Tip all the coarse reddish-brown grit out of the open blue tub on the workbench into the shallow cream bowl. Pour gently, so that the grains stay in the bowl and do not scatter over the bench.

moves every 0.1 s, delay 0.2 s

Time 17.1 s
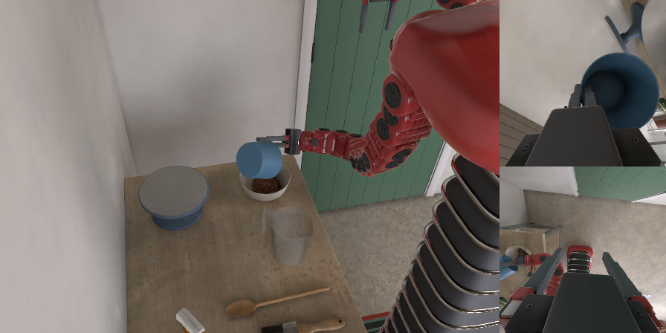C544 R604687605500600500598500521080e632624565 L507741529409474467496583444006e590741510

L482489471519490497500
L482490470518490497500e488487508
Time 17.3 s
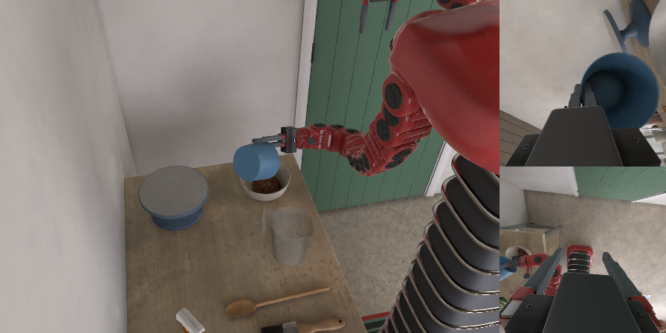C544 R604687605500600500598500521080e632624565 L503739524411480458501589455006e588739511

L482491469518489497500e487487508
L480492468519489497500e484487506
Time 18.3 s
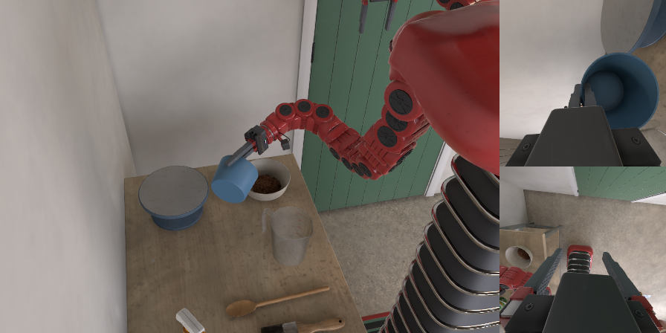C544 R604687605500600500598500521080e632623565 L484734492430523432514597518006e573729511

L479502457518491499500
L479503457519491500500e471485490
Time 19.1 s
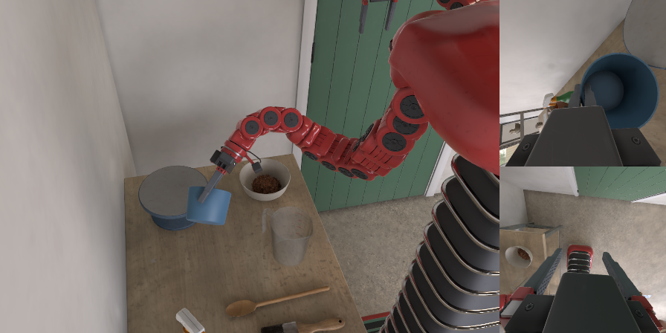C544 R604687605500600500598500521080e632623565 L467738460446557438506576564006e551719501

L479512462520493501500
L479514463520493501500
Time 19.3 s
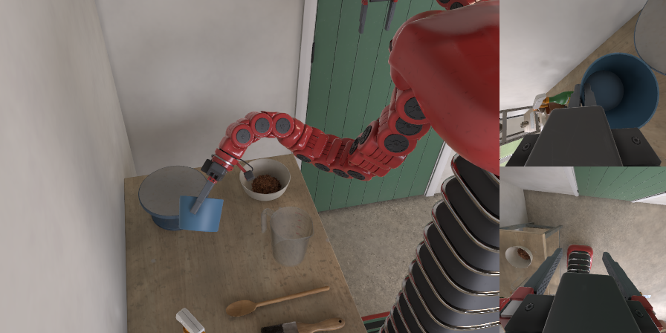C544 R604687605500600500598500521080e632623565 L463740455449562441503570571006e544716497

L479514464520493500500
L479514465520493501500
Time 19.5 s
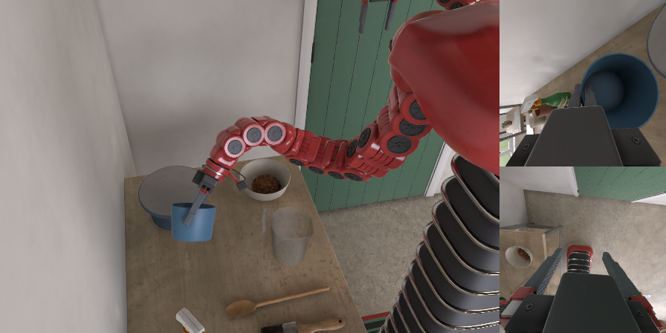C544 R604687605500600500598500521080e632623565 L458743446451570448498558581006e538714491

L480515466521493501500
L481518468521493501500
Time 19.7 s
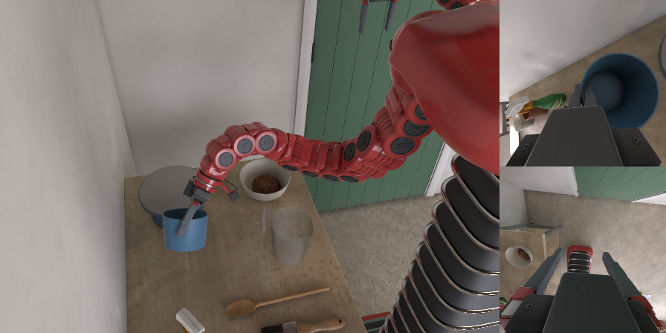C544 R604687605500600500598500521080e632624565 L454746439454576455493548588006e532712484

L481519469521494501500
L481521470521494502500
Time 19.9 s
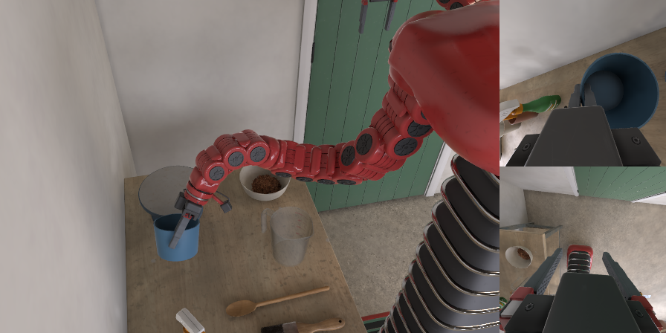C544 R604687605500600500598500521080e632624565 L450748434455580461490539592006e526710475

L482524472521494502500
L484529475521494502500
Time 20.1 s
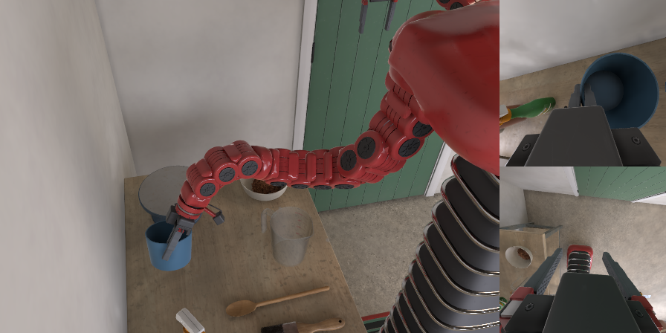C544 R604687605500600500598500521080e632624565 L445753426456585471484524596006e521708466

L485532477520494502500
L492538484515496501500
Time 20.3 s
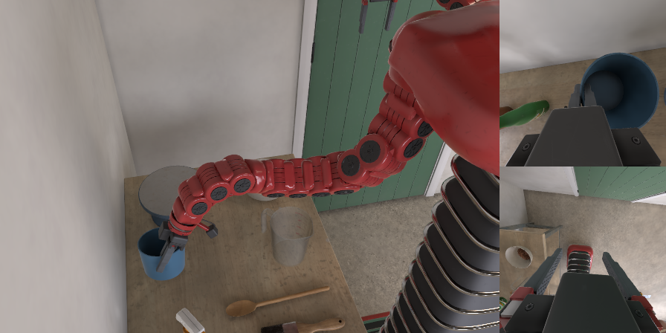C544 R604687605500600500598500521080e632624565 L442758421457588481479511597006e518707455

L497540491510498501500
L501536498
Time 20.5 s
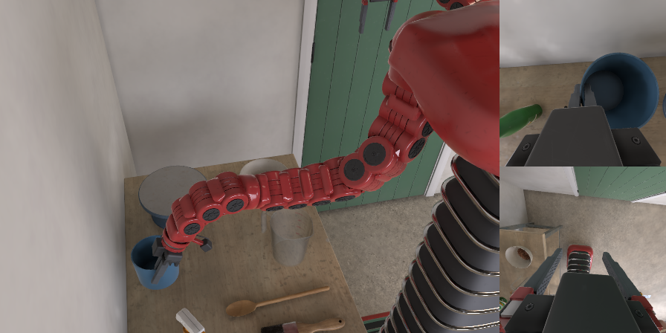C544 R604687605500600500598500521080e632623565 L439765417457590489475500597006e516706443

L502528500
L502518501
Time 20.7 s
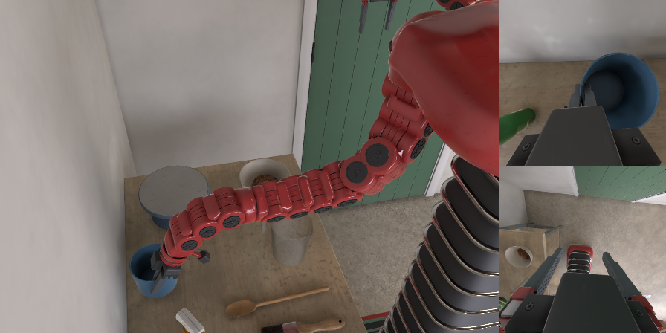C544 R604687605500600500598500521080e632623565 L438772415456590493474494596006e515707436

L502510502
L502504502
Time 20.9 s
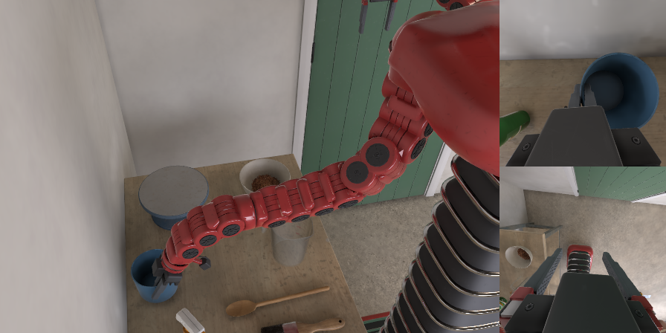C544 R604687605500600500598500521080e632623565 L438777415456590494474494596006e515709433

hold
hold
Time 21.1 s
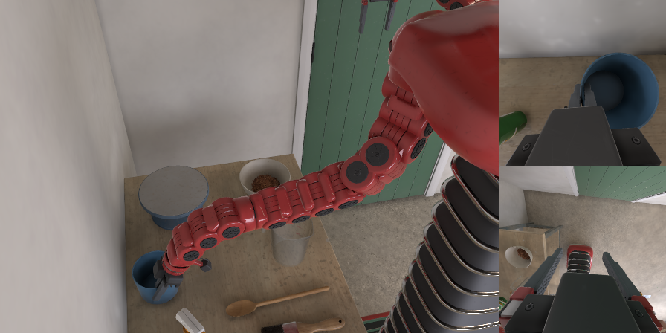C544 R604687605500600500598500521080e632623565 L438779415456590494474494596006e516710433

L501499499
hold
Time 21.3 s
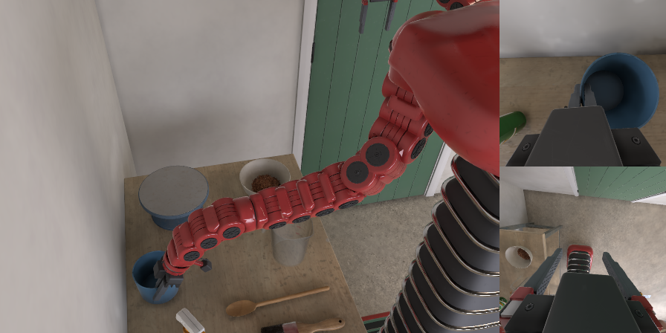C544 R604687605500600500598500521080e632623565 L438779416456590495474493596006e516710433

L501500499500500500540
L501499499500500500540
L501498499500500500540
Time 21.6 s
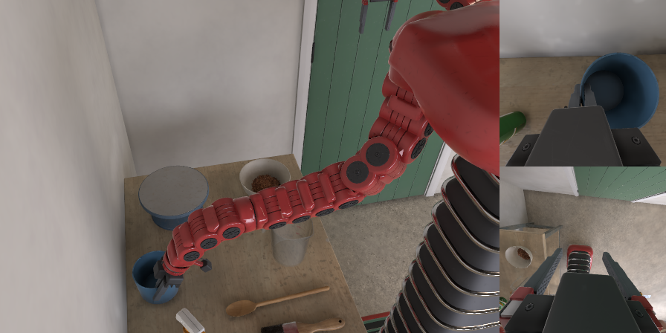C544 R604687605500600500598500521080e632623565 L438779416456590495475493596006e516710433

L501496499500500500540
L502495500500500500534
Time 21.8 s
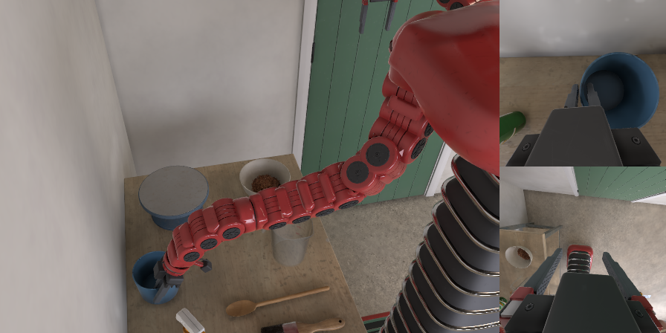C544 R604687605500600500598500521080e632623565 L438780416456590495475493596023e516710432

L503491500
L505486500
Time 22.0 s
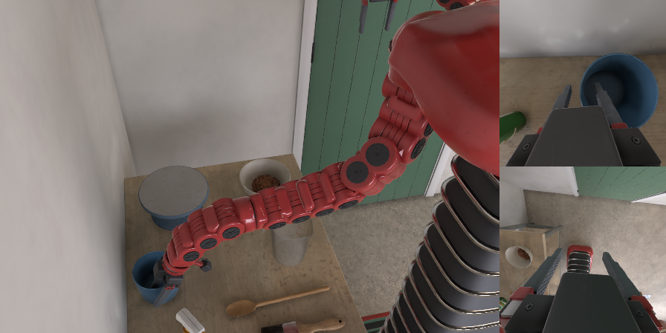C544 R604687605500600500598500521080e632623565 L438779415456590495474493596047e516710432

L508475500
L510463501
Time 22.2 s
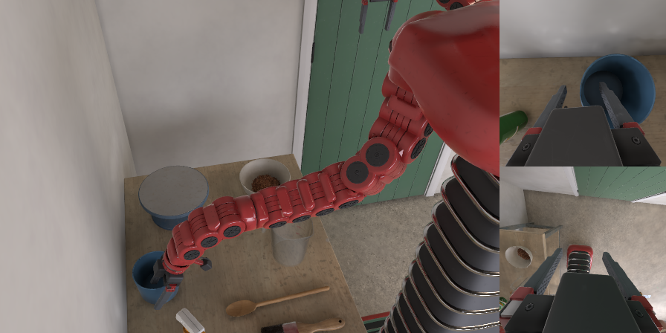C544 R604687605500600500598500521080e632623565 L438777415456590495475493596064e516710433

L512453502
L512447501
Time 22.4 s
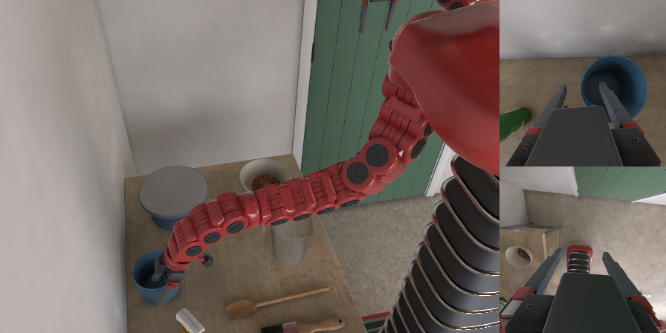C544 R604687605500600500598500521080e632623565 L440773416456590495475493596064e517710435

L512447501
L511451500
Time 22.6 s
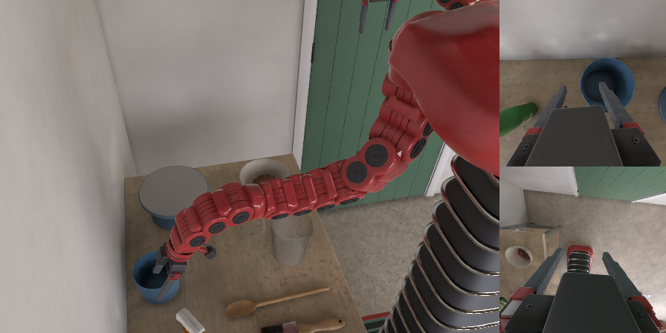C544 R604687605500600500598500521080e632623565 L442763416455589495475493596064e518708438

L508462500
L506474499
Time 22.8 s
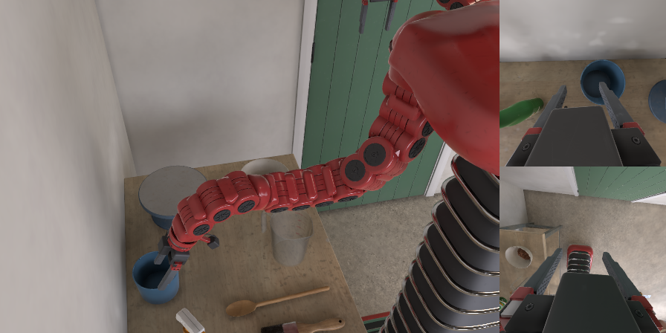C544 R604687605500600500598500521080e632623565 L444756416455589495475493596064e518705441

L504487500500500499500
hold
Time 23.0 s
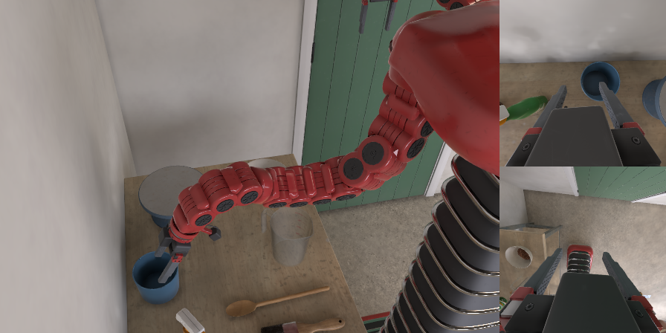C544 R604687605500600500598500521080e632623565 L445746416455589495474493596064e517702442

hold
hold
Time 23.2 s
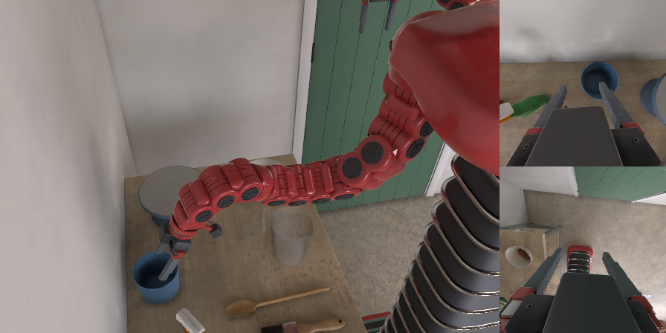C544 R604687605500600500598500521080e632623565 L446745417456589495475493596064e517700442

hold
hold
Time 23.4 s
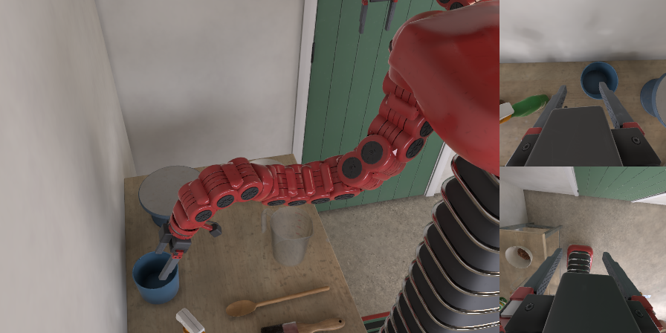C544 R604687605500600500598500521080e632623565 L446745417456590495474493596064e517700442

hold
hold
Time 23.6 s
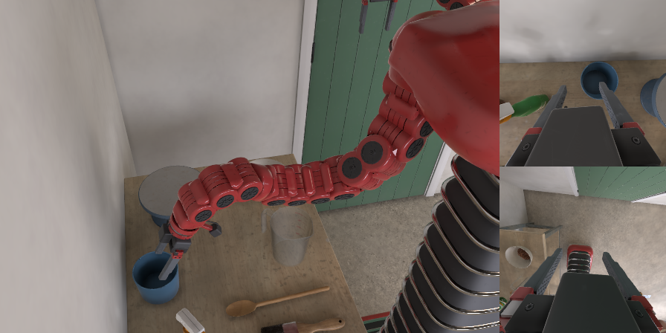C544 R604687605500600500598500521080e632623565 L446745417456590495474493596064e516700442

hold
hold
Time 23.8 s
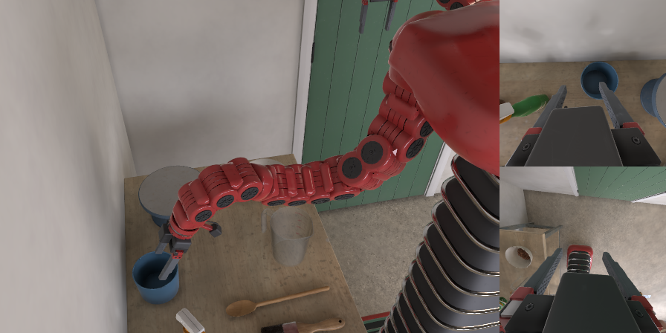C544 R604687605500600500598500521080e632623565 L446745417456590495474493596064e516700442

hold
hold
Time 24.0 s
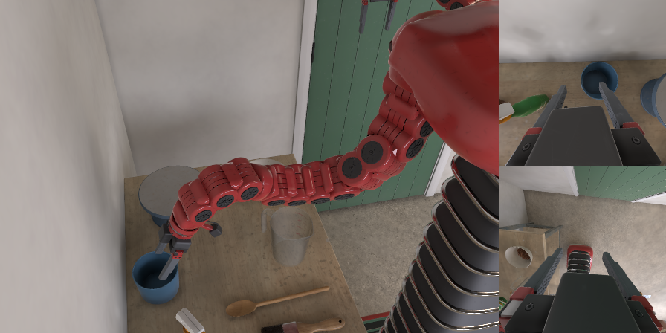C544 R604687605500600500598500521080e632623565 L446745417456590495474493596064e516700442

done
